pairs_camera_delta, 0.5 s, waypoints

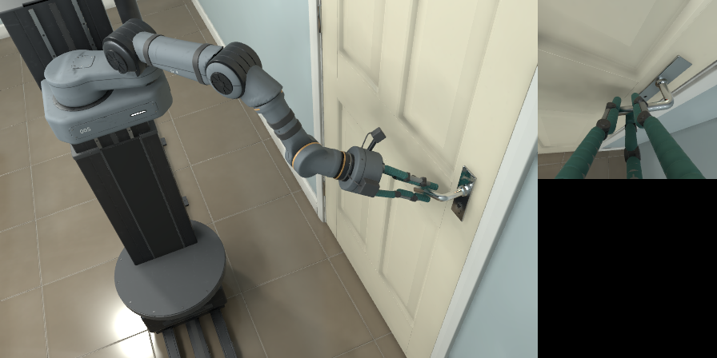R 359 24 1147, 94 25 24, 32 -39 -86, 25. Camera 1128, -10 -65 -75

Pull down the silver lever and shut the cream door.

position x=+2 y=-20 z=-3 rotation rx=+16.6 ry=-7.2 rz=+3.2 grip=-24
